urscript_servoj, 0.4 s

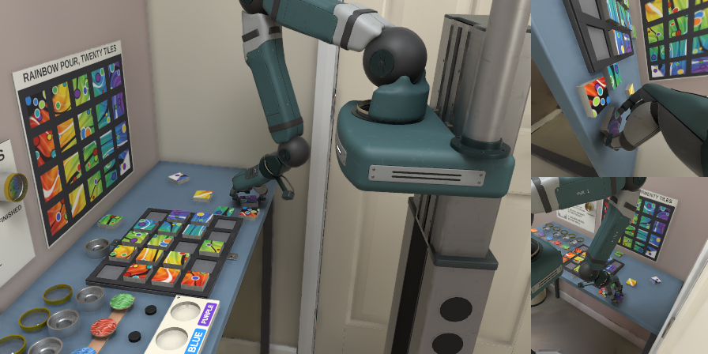R joints 34 67 137 -72 -47, 356 -220 17, 1 -54 -84, 100 3 0, 28, tips 15 17 124, 15 77 125, 6 44 74. Torso joints 778. Base. Camera 227 899 593, 7 -91 -41, -100 -9 2
servoj([0.5996, 1.1683, 2.3883, -1.2522, -0.8232])
rq_move(181)
set_thumb([0.015, 0.017, 0.124])
set_index([0.015, 0.077, 0.125])
set_middle([0.006, 0.044, 0.074])
set_torso([0.778])
set_base([0.000, 0.000, 0.0000])

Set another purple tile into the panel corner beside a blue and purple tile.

servoj([0.6067, 1.1422, 2.3853, -1.1903, -0.7585])
rq_move(227)
set_thumb([0.016, 0.030, 0.123])
set_index([0.016, 0.065, 0.124])
set_middle([0.006, 0.044, 0.069])
set_base([0.000, 0.000, -0.0003])
